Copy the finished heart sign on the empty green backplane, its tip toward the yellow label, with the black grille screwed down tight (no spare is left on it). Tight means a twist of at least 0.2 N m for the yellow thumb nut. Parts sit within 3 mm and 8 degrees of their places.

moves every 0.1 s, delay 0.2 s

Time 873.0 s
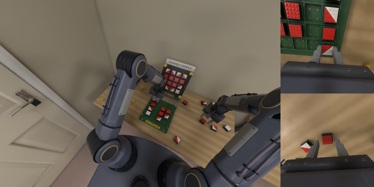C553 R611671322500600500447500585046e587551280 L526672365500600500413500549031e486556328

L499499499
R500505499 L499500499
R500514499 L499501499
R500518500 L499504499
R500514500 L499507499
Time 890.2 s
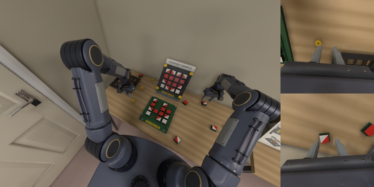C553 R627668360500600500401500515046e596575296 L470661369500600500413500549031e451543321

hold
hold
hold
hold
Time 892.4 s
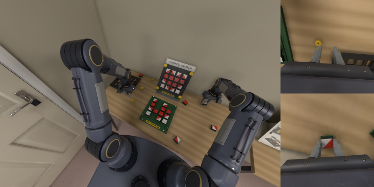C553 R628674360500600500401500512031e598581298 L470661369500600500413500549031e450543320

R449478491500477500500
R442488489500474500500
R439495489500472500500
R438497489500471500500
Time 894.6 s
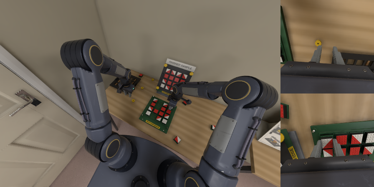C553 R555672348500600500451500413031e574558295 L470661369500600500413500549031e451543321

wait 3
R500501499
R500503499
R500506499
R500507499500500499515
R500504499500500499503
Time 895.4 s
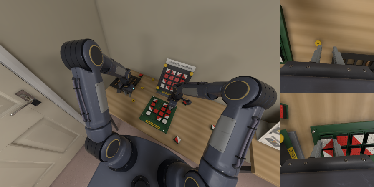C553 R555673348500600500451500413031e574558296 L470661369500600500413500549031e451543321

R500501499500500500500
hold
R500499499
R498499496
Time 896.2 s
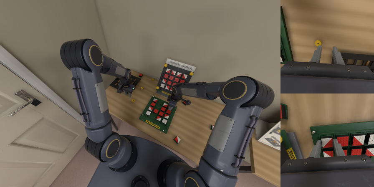C553 R555673348500600500451500413034e574559297 L470661369500600500413500549031e451543321

R520483504501507502500
R535488507502511503500
R546493511502514503500
R551497514503515503500
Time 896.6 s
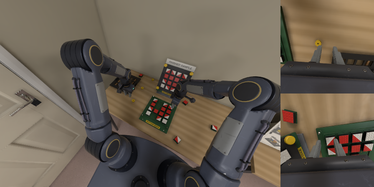C553 R561666350498600501445500417044e577556292 L470661369500600500413500549031e451543321

R551500516503514503500
R545503518503512503500
R536505518502509502500
R524512516501506501500
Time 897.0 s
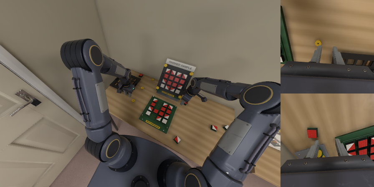C553 R581665356494600506429500430046e586559290 L470661369500600500413500549031e451543321

R513517511501504500500
R505514505
hold
hold
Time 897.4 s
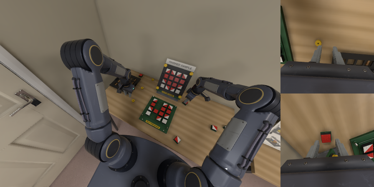C553 R590670362493600507423500436046e591566293 L470661369500600500413500549031e451543321

hold
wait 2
R499499500
hold
R499499499
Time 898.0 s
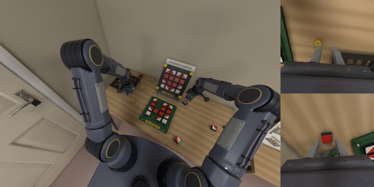C553 R590671362494599508423500436046e591567294 L470661369500600500413500549031e451543321

hold
hold
R500509499
R501517499
R501518499
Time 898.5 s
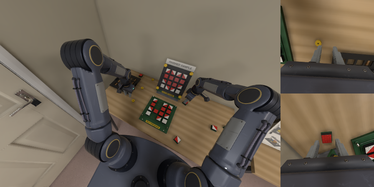C553 R590671362494599508423500436046e591567294 L470661369500600500413500549031e451543321

R500510500500500500482
R500504499
hold
R500500499
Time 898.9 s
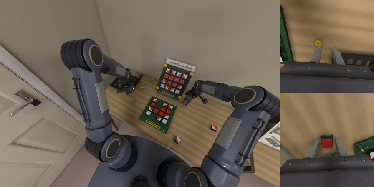C553 R590677362494600508423500436046e591570296 L470661369500600500413500549031e451543321

hold
hold
R499497499
R497486497
R492473494501499500500
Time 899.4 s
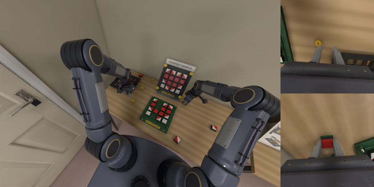C553 R590677362494600507423500436031e591571296 L470661369500600500413500549031e451543321

R480466486501496500500
R468469479500493500500
R455479476499492500500
R446489476499491500500
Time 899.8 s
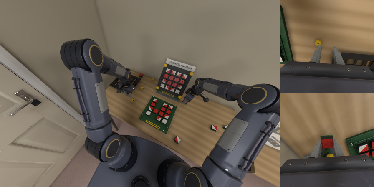C553 R585667359493599508425501433031e589563292 L470661369500600500413500549031e451543321

R440496480500490500500
R440498485500489500500
R438500491500489500500
R439503495500490500500
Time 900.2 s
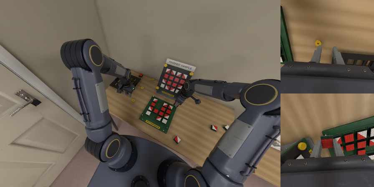C553 R562663350493599507435501424031e582554288 L470661369500600500413500549031e451543321

R444505499500491501500
R452506501500492501500
R465508502500494500500
R479510501500496500500
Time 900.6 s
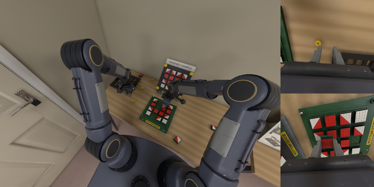C553 R538665349492599506446500416031e571553293 L470661369500600500413500549031e451543321

R491513500
R497515499
R500510499
hold
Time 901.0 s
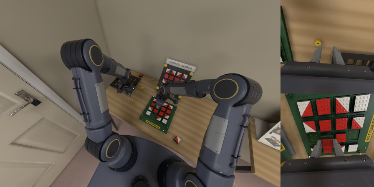C553 R530669350491600505451500413031e565557297 L470661369500600500413500549031e451543321

R501499499
hold
hold
hold
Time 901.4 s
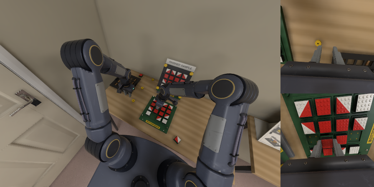C553 R530671350491599505451500413031e564558299 L470661369500600500413500549031e451543321

R500501499
R501504499
R501506499
R501507499500500500503
R500505499
L501500498500500500515
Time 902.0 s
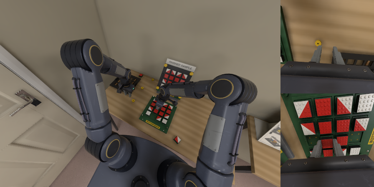C553 R531673350491599505451500413031e564559299 L470661369500600500413500549031e451543321

L507499493500501500500
L515498486500502500500
R501497499 L525497477500503500500
R501495499 L532497469500504500500
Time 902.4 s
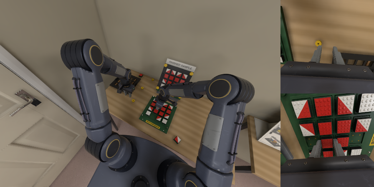C553 R531674350491600505451500413034e564560300 L471661368500600500413500550037e451543320

R500487499 L537498465500505500500
R502480498500500500512 L537498465500505500500
R510479495 L537499465500505500500
R521484490 L536499465500505500500e523495489
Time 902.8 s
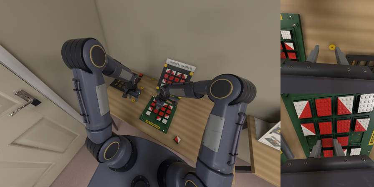C553 R531672350491600505451500413034e565559299 L483660357500600500416500554046e456540316

R537490484500500499500 L537499465500505500500e524496489
R549493479499500498500 L537499466500504500500
R556495475 L537501465500505500500
R555495475499499499500 L537501465500505500500
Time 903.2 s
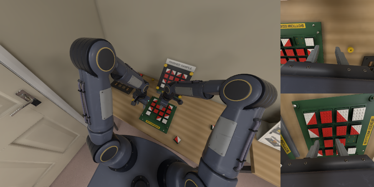C553 R538665346492600505451500413046e570554293 L498660343500600501420500560046e465538312

R555496475499499498500 L537501465499505500500
R555497476 L536502466499505500500
R555498476499500498500 L536503466500505499500
R554499476 L536503466500505499500
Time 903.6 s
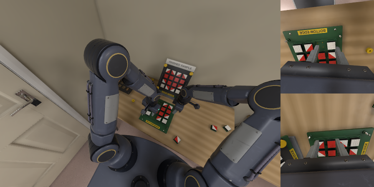C553 R561664337494600504451500413046e582550282 L513661329499600500424499565046e475537307

R554500476499500498500 L536503465500504500500
R554501476 L535503466500504500500
R555501476499499498500 L536504466500505499500
R554502476499499498500 L536504466499505499500
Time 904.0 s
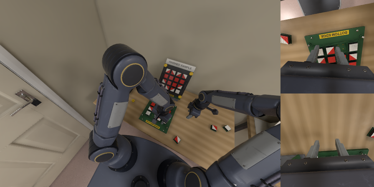C553 R584663327496600503452500413046e591548272 L528662316499600500429499570046e486539302

R553503477 L535505466499505500500
R552503477499500498500 L534505467500505500500
R549503478 L532505469500504499500
R541504481499500498500 L527505473500503499500
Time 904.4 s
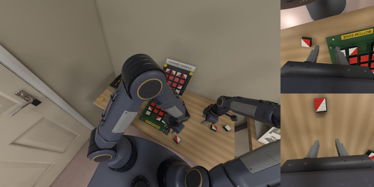C553 R607665318498600502453500412046e599549263 L543664302499600500434500575046e497542296

R529511487 L519512482500503500500
R517517492 L511517489
R508513496 L504513495
hold
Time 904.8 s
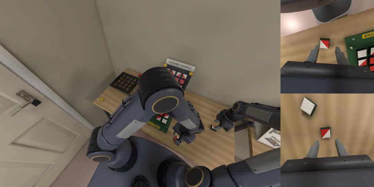C553 R624667310499600500453500412046e604552260 L555667291499600500438499578046e507547290

L499500499
R498499500
hold
hold
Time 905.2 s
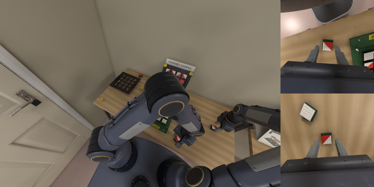C553 R627671309500600500453500412046e606554260 L556671290499600500438499579046e510549289

R498499500 L498499500
R498499501
L498500500
hold
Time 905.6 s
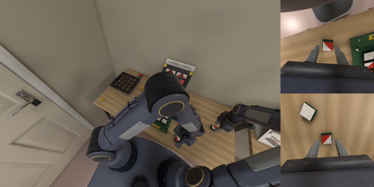C553 R626671309500600500452500412046e605554261 L556671290499600500439499579046e510549289

hold
L499499500
L499504500
L499513500
L499518500
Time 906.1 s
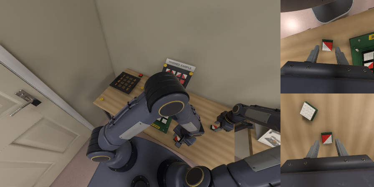C553 R626671310500600500452500412046e606554261 L556671290499600500439499579046e510549290

L499514500
L499508500500500499482
hold
hold
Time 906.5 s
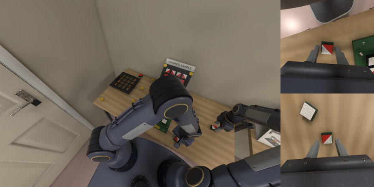C553 R626671310500600500452500412046e605554261 L556677290499600500439499579046e513553290

hold
hold
hold
L498492501
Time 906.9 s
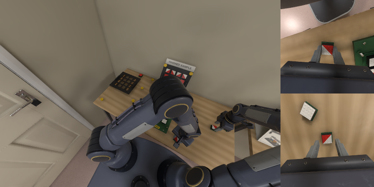C553 R626671310500600500452500412046e605554261 L556678290500600500439500579031e514553290

L497479505500499500500
L495469514500498500500
L491467527500495500500
L486474541500493500500
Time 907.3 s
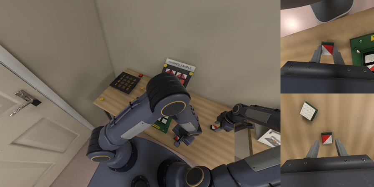C553 R626671310500600500452500412046e605554261 L556673292500600500438500578031e511551290

L483485551500492500500
L482493555500491500500
L482496557500491500500
L482498558500491500500
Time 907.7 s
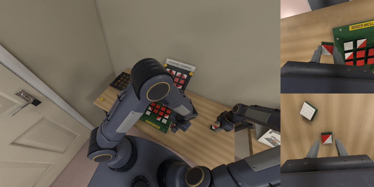C553 R626671310500600500452500412046e606554261 L550664309500600500431500572031e501545298

L482500556500491500500
L482501556501490500500
L481502557501490500500
L482504555500491500500
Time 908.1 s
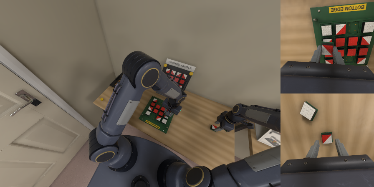C553 R626671309500600500452500412046e606554261 L543663333500600499422500562031e495547309

L484505548500493500500
L488507537501494500500
L492508525501496500500
L495512513
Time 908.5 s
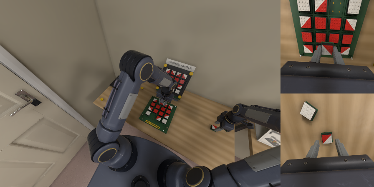C553 R626671309500600500452500412046e606554260 L537665354500600500415500552031e491552320

L497515505500499500500
L498514501
hold
L499501499
